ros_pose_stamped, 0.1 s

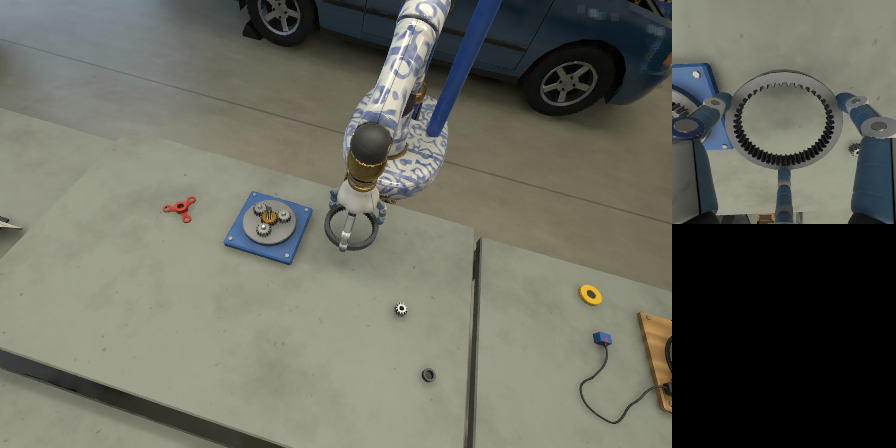R 465 -10 103, 1 1 -100, 53 85 1, 124, tips 0 -70 147, 60 35 147, -61 36 147. Base. Camera 937 18 774, -56 -8 -82, -29 95 11
pose: {position: {x: 0.4646, y: -0.0096, z: 0.1033}, orientation: {x: 0.273, y: 0.962, z: 0.007, w: 0.002}}
gripper: {position: 0.1245}
thumb: {thumb_x: 0.0000, thumb_y: -0.0700, thumb_z: 0.1473}
index: {index_x: 0.0605, index_y: 0.0352, index_z: 0.1472}
middle: {middle_x: -0.0611, middle_y: 0.0358, middle_z: 0.1471}
base: {forward: 0.0000, left: 0.0000, turn_left: 0.000}

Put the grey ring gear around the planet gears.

pose: {position: {x: 0.4701, y: -0.0628, z: 0.1162}, orientation: {x: 0.274, y: 0.962, z: 0.004, w: 0.003}}
gripper: {position: 0.1098}
thumb: {thumb_x: 0.0000, thumb_y: -0.0465, thumb_z: 0.1483}
index: {index_x: 0.0282, index_y: 0.0163, index_z: 0.1470}
middle: {middle_x: -0.0290, middle_y: 0.0170, middle_z: 0.1471}
base: {forward: 0.0002, left: 0.0000, turn_left: 0.000}
